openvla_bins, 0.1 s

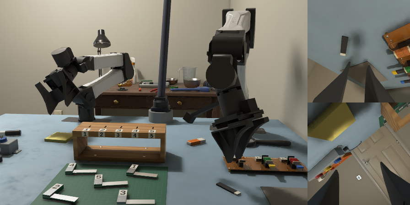R -319 18 988, -11 56 -82, 85 -37 -37, 75. L 182 123 676, 26 96 -14, 79 -13 60, 30. Camera 322, 0 -98 -20

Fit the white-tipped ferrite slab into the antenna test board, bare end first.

128 128 128 128 128 128 255 125 132 124 125 132 126 103
